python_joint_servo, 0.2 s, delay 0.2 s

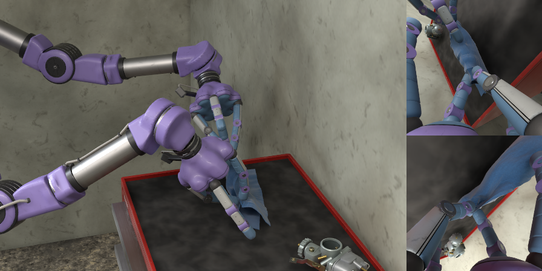R joints 34 25 88 66 -104 32, 766 -399 72, 59 14 -79, 80 -2 59, 1, tips 0 -11 180, 121 0 174, -1 10 180, -121 0 174. L joints 58 -18 40 69 -92 31, 775 -182 81, 13 -82 -55, -97 2 -25, 0, tips 0 7 182, 117 0 176, 1 -11 184, -117 0 176. Camera 534 -1660 905, 11 88 -47, 99 -12 0
right.servo_j([0.597, 0.441, 1.536, 1.155, -1.814, 0.564])
right.gripper.move(0.001)
right.move_thumb(0.000, -0.011, 0.180)
right.move_index(0.121, 0.000, 0.174)
right.move_middle(-0.001, 0.010, 0.180)
right.move_ring(-0.121, 0.000, 0.174)
left.servo_j([1.008, -0.322, 0.706, 1.211, -1.600, 0.539])
left.gripper.move(0.000)
left.move_thumb(0.000, 0.007, 0.182)
left.move_index(0.117, 0.000, 0.176)
left.move_middle(0.001, -0.011, 0.184)
left.move_ring(-0.117, 0.000, 0.176)

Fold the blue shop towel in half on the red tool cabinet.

right.servo_j([0.596, 0.445, 1.536, 1.165, -1.820, 0.567])
right.gripper.move(0.000)
right.move_thumb(0.000, -0.003, 0.176)
right.move_middle(0.000, 0.000, 0.174)
right.move_ring(-0.122, 0.000, 0.174)
left.servo_j([1.016, -0.320, 0.692, 1.220, -1.610, 0.539])
left.move_thumb(0.000, -0.006, 0.176)
left.move_index(0.118, 0.000, 0.176)
left.move_middle(0.000, 0.005, 0.175)
left.move_ring(-0.118, 0.000, 0.176)
